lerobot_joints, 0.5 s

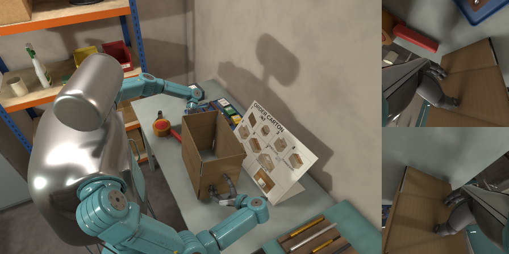R joints 40 17 -26 66 91 -102 132, 453 -64 923, -4 100 2, -63 -1 -78, 64, tips 13 8 124, 21 87 125, 4 87 125. L joints 65 48 -84 53 140 -95 103, 438 251 923, -3 -100 1, 64 -1 77, 68, tips 15 -5 124, 21 -88 125, 4 -88 125. Torso joints 348. Base. Camera 192 -570 1795, 19 69 -70, 96 -29 -2
{"right_j1.pos": 40.0, "right_j2.pos": 17.4, "right_j3.pos": -26.1, "right_j4.pos": 66.2, "right_j5.pos": 91.2, "right_j6.pos": -102.0, "right_j7.pos": 132.0, "right_grip.pos": 67, "right_thumb_x.pos": 12.7, "right_thumb_y.pos": 7.5, "right_thumb_z.pos": 124.1, "right_index_x.pos": 21.0, "right_index_y.pos": 86.6, "right_index_z.pos": 125.3, "right_middle_x.pos": 4.3, "right_middle_y.pos": 87.3, "right_middle_z.pos": 125.3, "left_j1.pos": 64.9, "left_j2.pos": 47.6, "left_j3.pos": -84.4, "left_j4.pos": 53.3, "left_j5.pos": 140.3, "left_j6.pos": -95.4, "left_j7.pos": 103.4, "left_grip.pos": 71, "left_thumb_x.pos": 14.9, "left_thumb_y.pos": -5.1, "left_thumb_z.pos": 124.2, "left_index_x.pos": 21.4, "left_index_y.pos": -87.6, "left_index_z.pos": 125.4, "left_middle_x.pos": 4.3, "left_middle_y.pos": -88.1, "left_middle_z.pos": 125.5, "t1.pos": 347.6, "forward.pos": 0.0, "left.pos": 0.0, "turn_left.pos": 0.0}

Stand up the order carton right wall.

{"right_j1.pos": 40.0, "right_j2.pos": 21.2, "right_j3.pos": -26.8, "right_j4.pos": 68.3, "right_j5.pos": 94.6, "right_j6.pos": -102.9, "right_j7.pos": 132.5, "right_grip.pos": 77, "right_thumb_x.pos": 15.9, "right_thumb_y.pos": 2.1, "right_thumb_z.pos": 124.7, "right_index_x.pos": 21.0, "right_index_y.pos": 92.3, "right_index_z.pos": 125.3, "right_middle_x.pos": 4.3, "right_middle_y.pos": 90.9, "right_middle_z.pos": 125.3, "left_j1.pos": 65.4, "left_j2.pos": 48.9, "left_j3.pos": -83.9, "left_j4.pos": 51.1, "left_j5.pos": 139.8, "left_j6.pos": -98.5, "left_j7.pos": 101.6, "left_grip.pos": 78, "left_thumb_x.pos": 15.5, "left_thumb_y.pos": -1.6, "left_thumb_z.pos": 124.2, "left_index_x.pos": 21.4, "left_index_y.pos": -91.6, "left_index_z.pos": 125.4, "left_middle_x.pos": 4.3, "left_middle_y.pos": -92.1, "left_middle_z.pos": 125.5, "t1.pos": 347.4, "forward.pos": 0.0, "left.pos": 0.0, "turn_left.pos": 0.0}
